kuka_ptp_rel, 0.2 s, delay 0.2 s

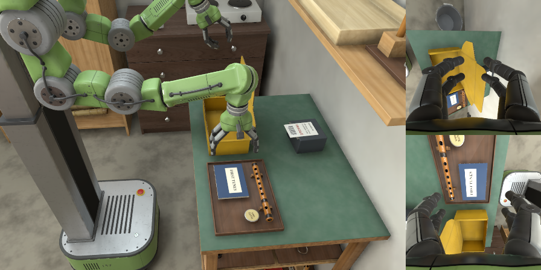R joints 3 2 69 33 133 130 -51, 562 -226 195, 0 0 -100, -100 -2 0, 118, tips 18 -67 147, 18 67 147, -18 67 147, -18 -67 147. L joints 5 -19 76 73 139 124 -47, 571 234 329, 50 1 -87, 87 1 50, 34, tips 18 25 147, 18 -25 147, -18 -25 147, -18 25 146. Torso joints 754. Base. Camera 422 -909 894, 4 73 -68, 100 -6 0

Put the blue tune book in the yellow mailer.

R: PTP_REL {A1 0.04, A2 -0.05, A3 0.08, A4 -0.13, A5 0.11, A6 -0.17, A7 0.07}
L: PTP_REL {A1 0.07, A2 -0.10, A3 0.00, A4 0.25, A5 -0.10, A6 0.23, A7 -0.19}
L: GRIP(34.7)
SET_torso({t1 -8.9})
